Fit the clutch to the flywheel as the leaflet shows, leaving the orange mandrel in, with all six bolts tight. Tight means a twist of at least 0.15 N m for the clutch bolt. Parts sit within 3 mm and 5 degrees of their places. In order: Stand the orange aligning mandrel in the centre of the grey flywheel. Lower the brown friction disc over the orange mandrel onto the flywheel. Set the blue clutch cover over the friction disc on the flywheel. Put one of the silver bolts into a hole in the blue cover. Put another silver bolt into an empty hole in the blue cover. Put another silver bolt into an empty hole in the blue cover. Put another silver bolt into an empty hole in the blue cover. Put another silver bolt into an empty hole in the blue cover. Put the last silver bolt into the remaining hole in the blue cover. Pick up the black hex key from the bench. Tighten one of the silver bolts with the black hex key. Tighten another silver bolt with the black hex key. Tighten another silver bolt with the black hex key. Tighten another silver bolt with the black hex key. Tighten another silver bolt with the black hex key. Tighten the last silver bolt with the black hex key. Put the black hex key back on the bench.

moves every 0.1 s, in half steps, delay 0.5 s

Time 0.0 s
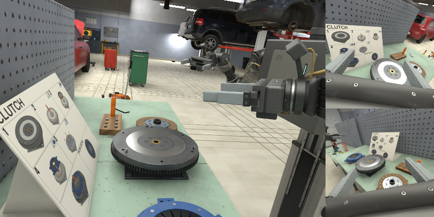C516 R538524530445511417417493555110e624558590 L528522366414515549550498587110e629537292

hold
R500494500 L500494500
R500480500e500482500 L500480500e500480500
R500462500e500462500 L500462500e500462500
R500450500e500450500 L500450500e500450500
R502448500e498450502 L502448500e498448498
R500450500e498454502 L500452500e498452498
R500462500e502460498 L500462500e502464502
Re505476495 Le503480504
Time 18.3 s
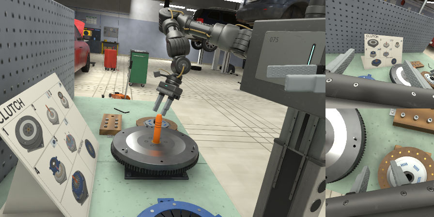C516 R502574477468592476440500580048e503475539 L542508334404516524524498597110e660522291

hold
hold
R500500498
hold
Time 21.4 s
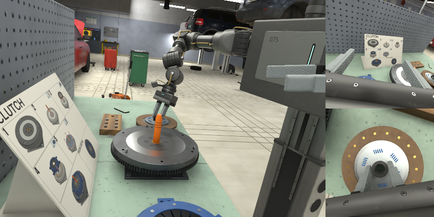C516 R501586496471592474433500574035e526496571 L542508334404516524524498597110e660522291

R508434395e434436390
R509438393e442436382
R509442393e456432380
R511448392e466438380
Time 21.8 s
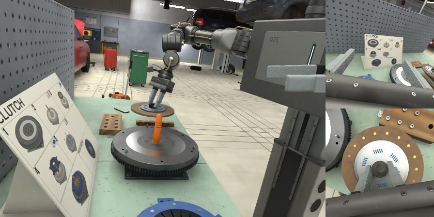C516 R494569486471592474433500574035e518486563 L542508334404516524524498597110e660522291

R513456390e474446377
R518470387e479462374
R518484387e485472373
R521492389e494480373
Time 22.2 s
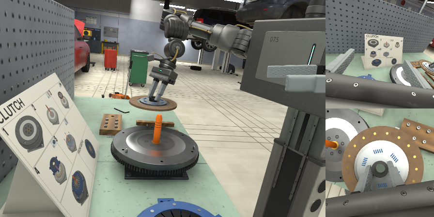C516 R495556466471592474433500574035e504474541 L542508334404516524524498597110e660522291

R518494397e500488386
R516502420e501498414
R511508449e500506445
R504506479e500506476
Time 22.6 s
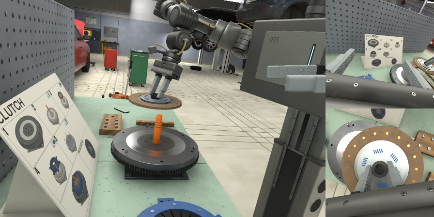C516 R497548444471592474433500574035e499463515 L542508334404516524524498597110e660522291

Re501500494
R501494504
hold
hold
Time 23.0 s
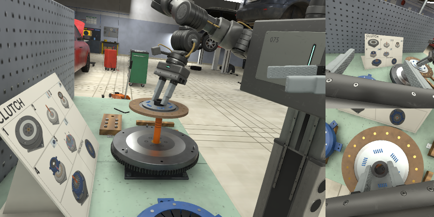C516 R501549423471592474433500574035e498461492 L542508333404516524524498597110e660522291

hold
R502506500
R502520502
R502532502
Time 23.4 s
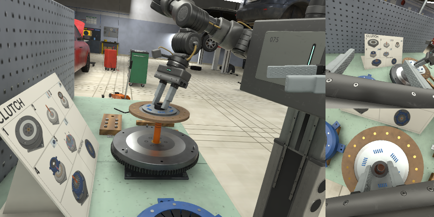C516 R501550420471592474433500574035e498462488 L542508334404516524524498597110e660522291

R502532502
R502532500e495524493
R502534502e495528493
R502534502e493526497
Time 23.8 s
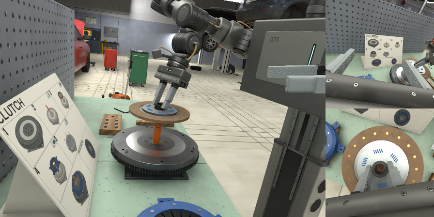C516 R501551420471592474433500574035e497463488 L542508333404515524524498597110e660522291

R502532502e495526495
R502530502e497524492
R502530502e495526497
R502526500e496522499
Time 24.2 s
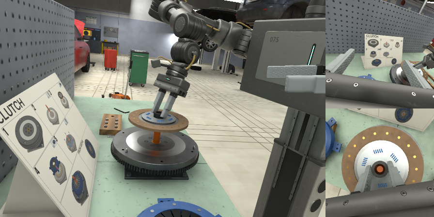C516 R501558420471592474433500574035e496469487 L542508333404516524524498597110e660522291

R502526500e497524494
R502524502e497520496
R504496497500500500500
R505494493
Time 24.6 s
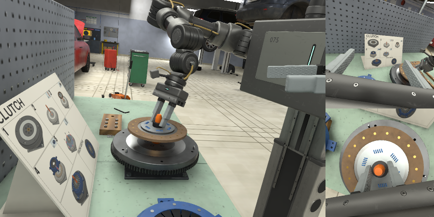C516 R501566420471592474433500574035e495475485 L542508334404516524524498597110e660522291

hold
hold
hold
hold
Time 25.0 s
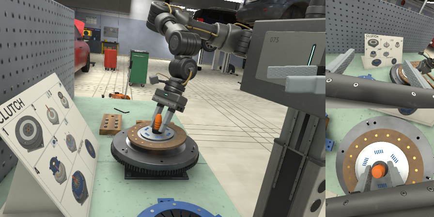C516 R501570420471592473433500574035e494478485 L542508334404516524524498597110e660522291

R504496497
R505496495
R505494493
hold
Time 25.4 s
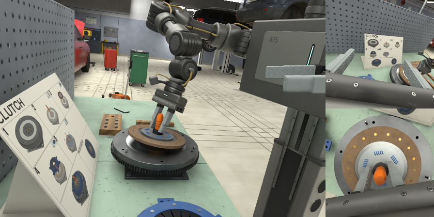C516 R502570419471592474433500574035e494478484 L542508334404516524524498597110e660522291

R505494495
hold
hold
R502494498
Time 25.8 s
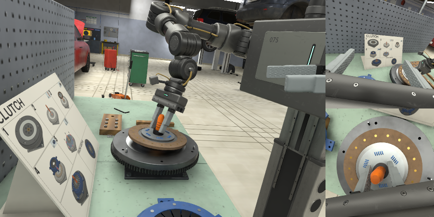C516 R501570419471592473432501574035e494478485 L542508334404516524524498597110e660522291

hold
R500494498
hold
hold
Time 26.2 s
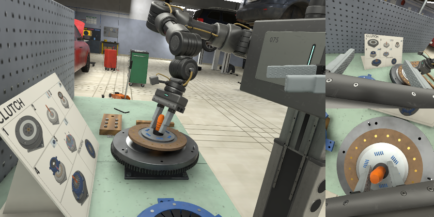C516 R501570419471592473432500574035e494478484 L542508334404516524524498597110e660522291

hold
R502494500
R500494502
hold
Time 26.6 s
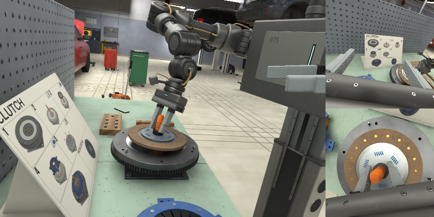C516 R501570419471592473432501574035e494479485 L542508334404516524524498597110e660522291

R500494502
hold
hold
hold
hold
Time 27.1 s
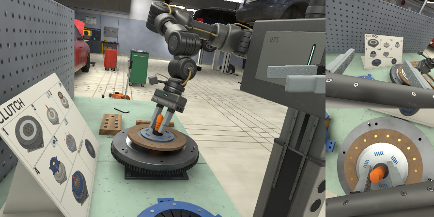C516 R501570419471592472432501574035e494479485 L542508333404516524524498597110e660522291

R502492502
hold
hold
hold
hold
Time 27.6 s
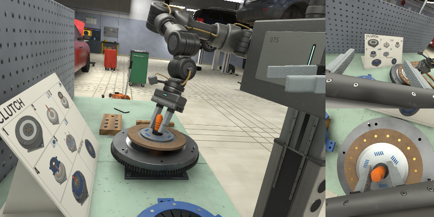C516 R501570419471592472432501574035e494479486 L542508333404516524524498597110e660522291

R502492502
hold
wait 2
R504494497
R504492497
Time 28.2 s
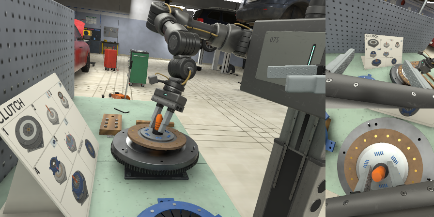C516 R501570419471592472432501574035e494479486 L542508333404516524524498597110e660522291

R504492497
hold
hold
hold
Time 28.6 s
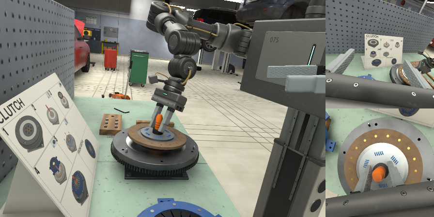C516 R501569419471592472432501574035e494478486 L542508334404516524524498597110e660522291

R502492498
hold
hold
R502494500
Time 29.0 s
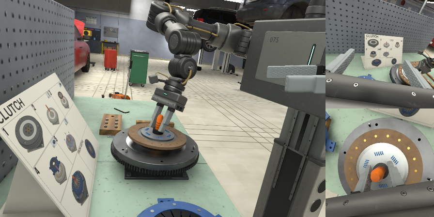C516 R501569419471592473432501574035e494478485 L542508334404516524524498597110e660522291

hold
hold
R500492502
hold
hold
R500494502
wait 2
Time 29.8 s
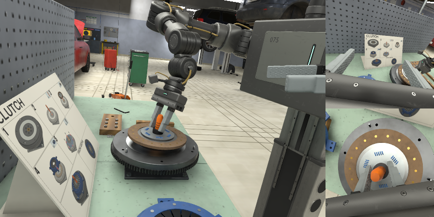C516 R501569419471592473432501574035e494478485 L542508334404516524524498597110e660522291

hold
R504494499
R506492497
hold
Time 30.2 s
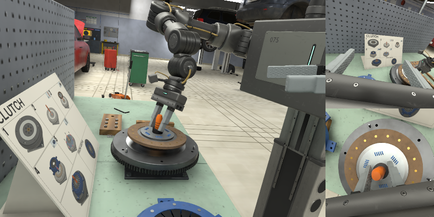C516 R501569419471592472432501574035e494478486 L542508333404516524524498597110e660522291

hold
hold
R502494500
R500494502500500498500
R498496502501500496500
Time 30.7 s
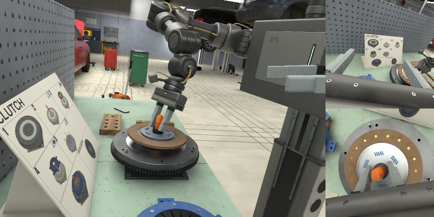C516 R501568419471592473432501574035e494478486 L542508334404516524524498597110e660522291

R499496504
R501500504
R502500502
R502500502
hold
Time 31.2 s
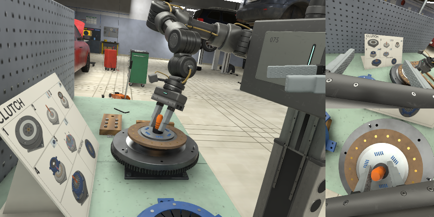C516 R501568419472592473432501574035e494478486 L542508334404516524524498597110e660522291

hold
hold
R500496502
R500500502502500498500
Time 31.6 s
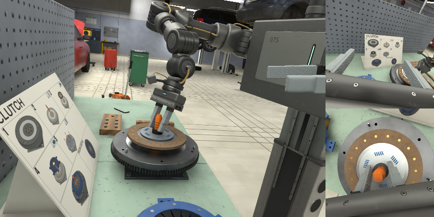C516 R501569419473593473432502574035e494478486 L542508334404516524524498597110e660522291

R502506502
R502508502
R502510502
R500510502
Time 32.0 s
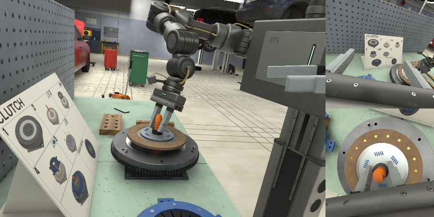C516 R501569419473593473432502574035e494478486 L542508334404516524524498597110e660522291

R502510502
R502506502
hold
hold
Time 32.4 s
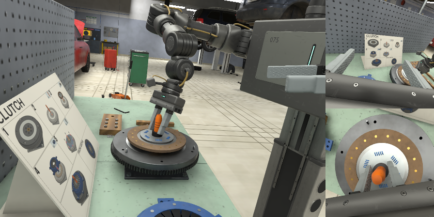C516 R501572419474593474432502574035e494480486 L542508333404516524524498597110e660522291

hold
R500500500500500500517 L502498502500500500460
L502498502500500500460
L502500500500500500460
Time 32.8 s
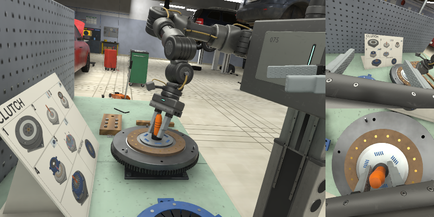C516 R501575419474593474432502574035e493482486 L542508334404516524524498597110e660522291

L500500500500500500460
L500500500500500500466
hold
hold
hold
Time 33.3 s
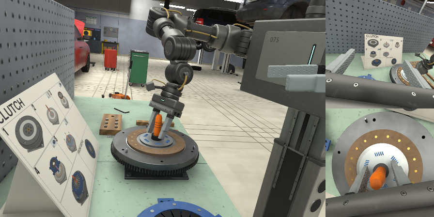C516 R500574419474593474432502574052e493483486 L542507334404516524524498597101e660522291

R507492507 L498504498498502498500
R515476516 L493510495493504493500
R524460520 L490520490486508488500
R534450522500496500500e509452503 L487526484479512483500
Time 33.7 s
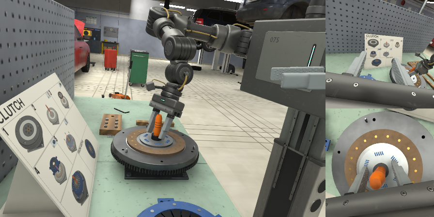C516 R500575419474593474432502574052e493483486 L542508333404516524524498597059e660522291

R547456502504488499500e512450477 L484536480474516480500
R559472467508476499500 L484538477473516476500
R563488434510468498500 L483540475473516476500
R562498418512464498500 L483540473473516476500
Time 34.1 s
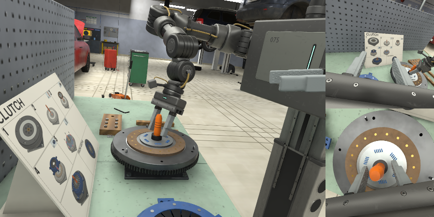C516 R502572421474593474432502574052e493481487 L542509333405519525525500597059e659522290

R550504414512462498500 L483540475471516477500
R535508414510462498500 L484538477471516477500
R517510414508462497500 L484536478471516475500
R501514413508462497500e524512439 L484538478471516475500e434472496
